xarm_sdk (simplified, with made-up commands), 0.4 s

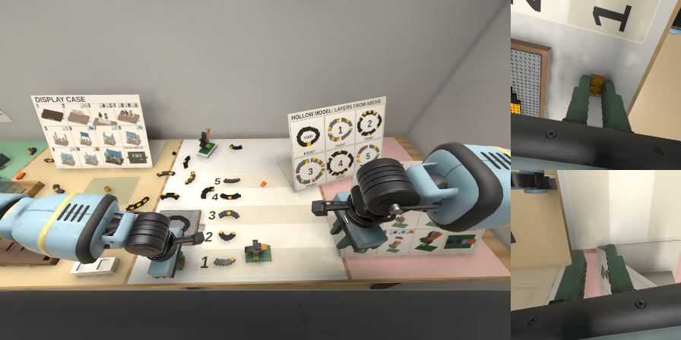R 318 -206 152, 0 1 -100, 99 17 0, 24. L 299 224 14, 0 1 -100, -100 -2 0, 15. Base. Head 0 48. Camera 146 0 593, 67 0 -74, 0 -100 0
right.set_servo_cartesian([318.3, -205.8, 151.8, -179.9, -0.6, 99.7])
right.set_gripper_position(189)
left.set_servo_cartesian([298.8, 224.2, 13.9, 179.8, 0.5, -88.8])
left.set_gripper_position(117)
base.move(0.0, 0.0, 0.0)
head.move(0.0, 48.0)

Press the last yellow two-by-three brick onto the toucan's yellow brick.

right.set_servo_cartesian([317.7, -185.9, 146.6, -181.1, -6.9, 98.0])
right.set_gripper_position(20)
left.set_servo_cartesian([298.7, 223.8, 37.4, 179.8, 0.5, -88.8])
left.set_gripper_position(0)
base.move(0.1, -0.2, 0.0)
